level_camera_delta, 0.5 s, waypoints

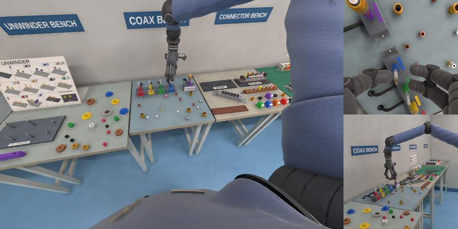R 2 447 702, -3 100 -9, -28 -10 -95, 27, tips 0 -26 158, 15 24 160, -15 24 160. Base. Camera 567, 0 77 64, 100 0 0

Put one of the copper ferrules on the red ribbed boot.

R533581464506522497499t500500500i500501500m500500500 B500500500
